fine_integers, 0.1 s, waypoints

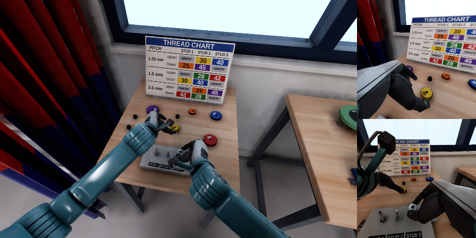R 440 -37 816, 41 51 -76, 78 -62 0, 9, tips 16 29 124, 15 61 126, 7 44 66. L 568 6 807, 29 -59 -76, -89 -45 0, 41, tips 15 -8 124, 15 -85 125, 6 -44 74. Base. Head -4 50. Camera 155 -5 1331, 64 -4 -77, -7 -100 0
43962,-3712,81603,-24215,-11691,-9023,886,1564,2875,12431,1542,6092,12562,656,4429,6629,56821,620,80715,22492,-13866,8405,4135,1531,-813,12443,1473,-8539,12523,633,-4356,7444,0,0,0,-691,8720

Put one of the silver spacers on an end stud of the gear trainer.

43955,-3662,80802,-24217,-11673,-9018,0,1567,3406,12308,1611,5562,12429,648,4432,6529,56796,643,80668,22477,-13867,8420,4154,1538,-879,12436,1468,-8555,12522,634,-4356,7405,-14,-23,7,-607,8758
